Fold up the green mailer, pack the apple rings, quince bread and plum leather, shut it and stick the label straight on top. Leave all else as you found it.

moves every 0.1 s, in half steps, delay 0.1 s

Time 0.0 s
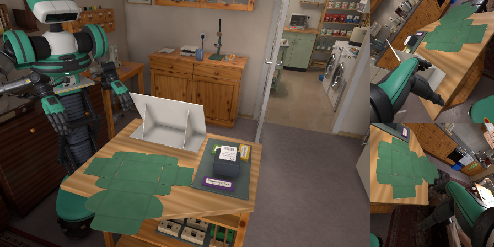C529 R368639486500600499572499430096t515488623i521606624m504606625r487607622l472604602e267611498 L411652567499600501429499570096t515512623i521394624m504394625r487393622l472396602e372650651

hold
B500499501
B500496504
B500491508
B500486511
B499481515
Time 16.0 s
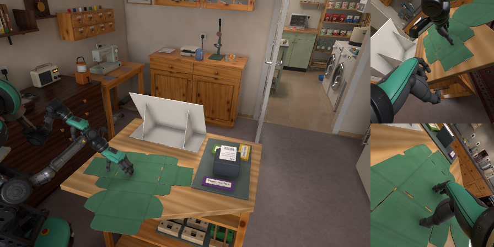C529 R427691473502600492600498497095t520495624i521606624m506604626r487607622l472604602e350670416 L377676509508600500401508507034t516489616i516423608m506457574r490460566l479461560e299692541

R453524492497460500500m499502500e485514437 L499514483500494497500t500496499i501505499m500500499r500499499
R459524489497458500500t495497500m499502499e482514440 L498514482500494497500t499502501i500500499m500499500r500499500
R459524489499458499500t494497499m499502499e480518445 L497514480501494496500t499500500i500500499m500500501
R461524489499458499500t494497499 L497516480500492494500t501491495i501506498m500500498r500500499l500500498
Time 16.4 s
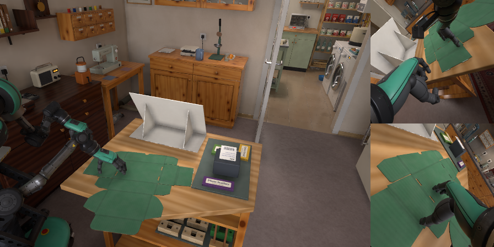C529 R418691473503600493597499523094t519497624i521606624m504607625r487607622l472604602e347673406 L377679506511599500401511503030t515485611i516424607m506456574r490460566l479461559e297693540

R464524488499458499500t495497499 L498518479500492494500t501498496i500500501m500501500r500500501l500499500
R468522487500458497500 L498518479500492497500t500499499i500502499r500501500l500499500
R471522487500458497500m501499501 L498516479501492496500t500503499i499496501m500500501r500500501l500500501
R481522485500458497500 L498516479500492494500
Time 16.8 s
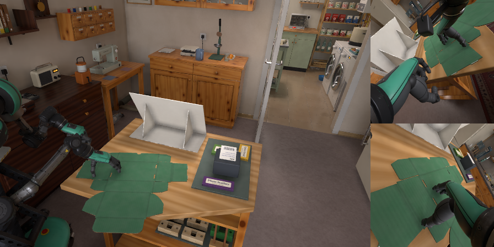C529 R412691471505600493587499550095t514497624i521606624m504607625r487607622l472604602e345675397 L376682502514599501401514497025t516482607i516426607m506457574r490460566l479460559e294694539

R488522486501456499500t499497500 L498516479500492494500
R494522486501456499500t499498500m501498500 L498518479500492497500
R500522486501458499500t499498500 L496518477501492496500
R504524484501458499500m500498500 L496518477501492496500
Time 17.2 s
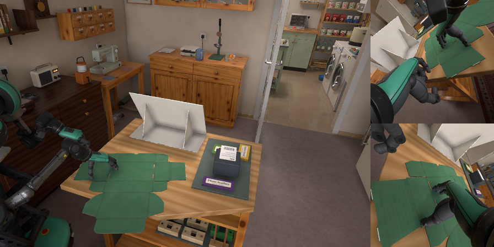C529 R409691470507600495568499573095t518496624i521606624m504607625r487607622l472604602e344674391 L375684498517598502402517491027t516483606i516424608m506457574r490460566l478461560e292695537

R505522486501458499500t496499499 L498516479501492496500
R505522486501458499500t493499499 L499516480498492496500
R505522489501458499500 L499516480498494496500
R508522491500456500500t495501500m502498501 L498516482500494497500
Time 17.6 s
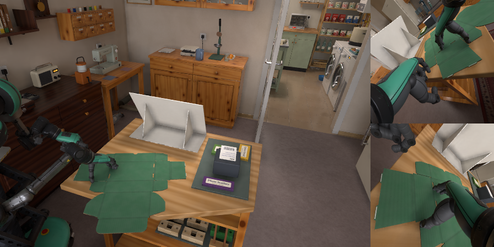C529 R410692468509600498542498591096t518491623i521606624m503607625r487607622l472604602e345671387 L374687493521598503403521485027t516483606i516424608m506457574r490460566l478461560e289696535

R511520491500456500500t494502500m502498501 L498514484500494497500
R511520494501456501500 L501512487500494497500
R513520495500456500500t495503500 L501512490
R513520495500458500500t494503500m502498501 L501510493501498499500
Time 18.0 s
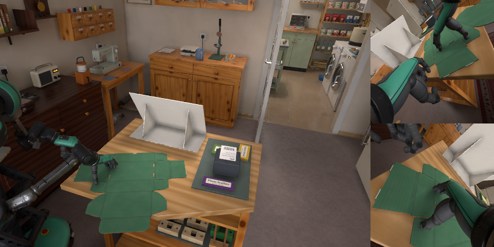C529 R412692467509600500515499599096t517490623i521606624m503606625r487607622l472604602e348668389 L374689490523597504404523482027t516483606i516424608m506457574r490460566l478461560e288696534

R511520497501462501500m502498501 L501510493501498499500
R508520500501472501500m503498501
R506520500501482501500t494503500
R503520500500490500500m503499501
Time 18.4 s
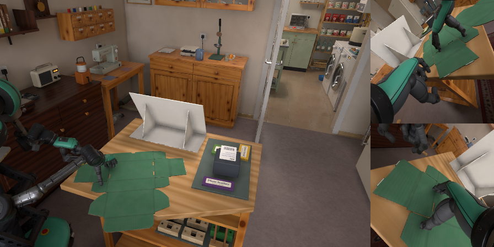C529 R414692467509600502497498600096t516489622i521606624m503605625r487607622l472604602e351666391 L374690489524597505405524481027t516483606i516424608m506457574r490460566l478461560e288696533

R501520499 L503504500
Rt494503500
Rm503500501
Rt496503500
R500520500500496503500
Rm503500500 L504504498
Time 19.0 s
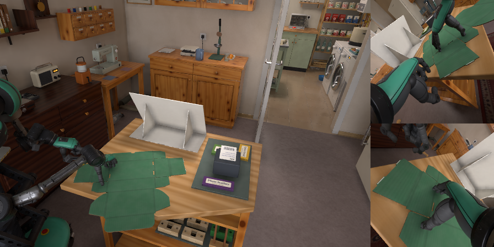C529 R414692467510599502496498600096t514490622i521606624m504605626r487607622l472604602e351665392 L374690489524597505405524481027t516483606i516424608m506457574r490460566l478461560e288696533

Rm504501500
Rt497502500
hold
Rt497502501
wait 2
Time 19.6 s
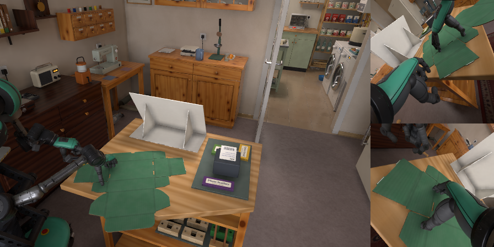C529 R414692467509600502496498600096t515490622i521606624m504605626r487607622l472604602e351665392 L374690489524597505405524481027t516483606i516424608m506457574r490460566l478461560e288696533

Rt497503500m503502500
Rm503503500
Rt498503500
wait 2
Rm503503500
hold
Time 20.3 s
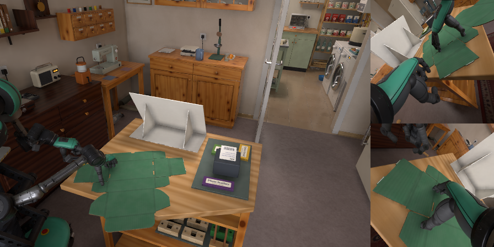C529 R414692467509600502495498600096t515490622i521606624m504606626r487607622l472604602e351665392 L374690489524597505405524481027t516483606i516424608m506457574r490460566l478461560e288696533

hold
Rm503503499
hold
Rt499502500
Rt499502501
Rm503503500
R499520499m503504500
hold
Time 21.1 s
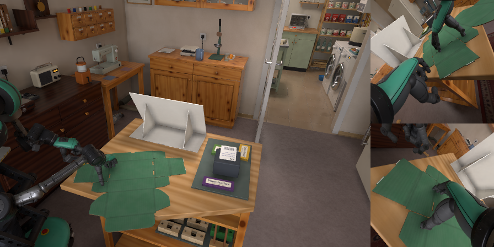C529 R414692467509600502495499600096t515491623i521606624m504606625r487607622l472604602e352665392 L374690489524597505405524481027t516483606i516424608m506457574r490460566l478461560e288696533

Rt499502500
hold
hold
Rm503504500
hold
Rt500501500
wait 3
Rt500501501m502504500
hold
R494522500
R489522500
